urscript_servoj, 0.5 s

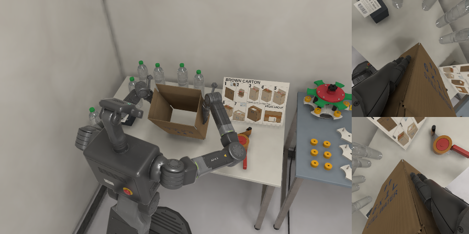R joints 67 34 -55 88 80 -82 121, 539 -67 1060, -3 89 -45, 34 -41 -85, 30, tips 55 104 74, 28 143 96, 5 154 101, -17 145 97, -40 123 85. L joints 46 23 -29 108 51 -102 146, 509 75 1062, 34 -83 -44, -15 -51 85, 30, tips 57 -104 74, 27 -144 97, 4 -154 101, -18 -146 97, -40 -124 83. Torso joints 359. Base. Camera -491 -583 2228, 58 36 -73, 46 -88 -7
servoj([1.1663, 0.5855, -0.9604, 1.5353, 1.4046, -1.4243, 2.1144]) # right
rq_move(176) # right
set_thumb([0.055, 0.104, 0.074]) # right
set_index([0.028, 0.143, 0.096]) # right
set_middle([0.005, 0.154, 0.101]) # right
set_ring([-0.017, 0.145, 0.097]) # right
set_little([-0.040, 0.123, 0.085]) # right
servoj([0.8041, 0.3996, -0.5087, 1.8922, 0.8832, -1.7730, 2.5565]) # left
rq_move(175) # left
set_thumb([0.057, -0.104, 0.074]) # left
set_index([0.027, -0.144, 0.097]) # left
set_middle([0.004, -0.154, 0.101]) # left
set_ring([-0.018, -0.146, 0.097]) # left
set_little([-0.040, -0.124, 0.083]) # left
set_torso([0.359])
set_base([0.000, 0.000, 0.0000])

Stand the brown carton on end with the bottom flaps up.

servoj([1.2698, 0.4840, -0.9988, 1.2090, 1.5819, -1.7196, 2.0738]) # right
rq_move(180) # right
set_thumb([0.056, 0.103, 0.075]) # right
set_index([0.026, 0.141, 0.098]) # right
set_middle([0.005, 0.153, 0.102]) # right
set_ring([-0.017, 0.144, 0.098]) # right
servoj([0.9676, 0.3058, -0.6012, 1.5683, 1.1578, -1.8570, 2.6393]) # left
set_thumb([0.057, -0.104, 0.075]) # left
set_index([0.026, -0.144, 0.096]) # left
set_middle([0.005, -0.152, 0.102]) # left
set_ring([-0.017, -0.143, 0.098]) # left
set_little([-0.040, -0.122, 0.086]) # left
set_base([0.000, 0.000, 0.0001])
